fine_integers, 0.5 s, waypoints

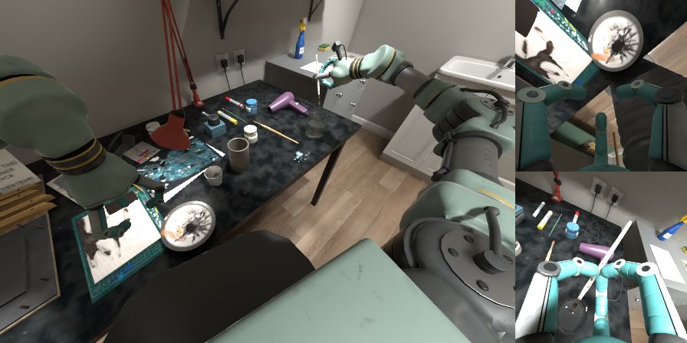R 650 -600 995, 90 13 -42, 11 -99 -6, 4, tips 0 -13 132, 7 4 132, -7 5 132. L 379 97 940, 0 0 -100, -1 -100 0, 46, tips 0 31 133, 27 -15 133, -27 -15 132. Base. Head -28 48. Camera 95 -38 1277, 59 -31 -75, -47 -88 0
64951,-60019,99492,-25516,-886,-16268,395,0,-1345,13187,696,427,13201,-693,458,13193,37879,9705,93984,-31401,117,30,4617,0,3118,13276,2677,-1546,13253,-2704,-1548,13239,0,0,0,-4872,8375

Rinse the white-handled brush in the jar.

64037,-61061,92493,-25614,-803,-16377,0,0,-1032,13030,294,195,12893,-314,196,12890,37849,9633,94009,-31381,124,15,4589,0,3089,13305,2625,-1546,13289,-2643,-1544,13273,3,-1,1,-4884,8379
